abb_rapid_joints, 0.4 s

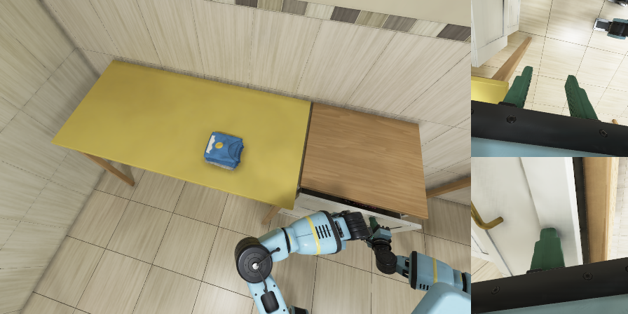R joints 125 16 -124 100 -163 72 28, 642 -65 757, 88 0 -47, 47 1 88, 0. L joints 150 45 -103 110 110 -89 -27, 479 204 938, -1 0 -100, -100 0 1, 46. Torso joints 300. Base. Camera 308 508 1787, 41 13 -90, 29 -96 -1
T_ROB_R: MoveAbsJ [125.1,15.6,-123.9,99.9,-163.1,71.6,27.8], vmax, fine, tool0;
T_ROB_R: g_MoveTo 0.0;
T_ROB_L: MoveAbsJ [149.9,44.6,-103.2,109.7,109.6,-89.4,-27.3], vmax, fine, tool0;
T_ROB_L: g_MoveTo 46.4;
Set_torso [300.4];
Set_base [0.0,0.0,0.0];

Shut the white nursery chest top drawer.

T_ROB_R: MoveAbsJ [125.1,14.8,-123.5,94.7,-162.1,67.6,26.1], vmax, fine, tool0;
T_ROB_L: MoveAbsJ [150.0,44.5,-103.1,109.7,109.7,-89.5,-27.3], vmax, fine, tool0;
Set_base [0.0,0.1,0.0];
